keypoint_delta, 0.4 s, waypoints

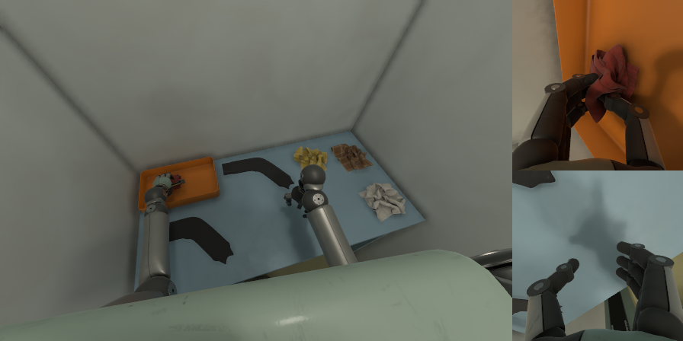R 176 720 328, -1 100 1, 90 1 -44, 57, tips 0 -38 145, 23 37 147, 0 37 147, -23 37 147. L -435 782 491, -25 66 71, 21 75 -62, 5, tips 0 8 143, 23 -8 145, 0 -15 147, -23 -7 145. Base. Head -9 54. Camera 1625, 0 81 58, 100 0 0

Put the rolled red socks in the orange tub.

R500500500496500502504500498i500500500m500500500r500500500 L502510492500494506502501499t500494497i500501499m500508497r500502499 B500500500
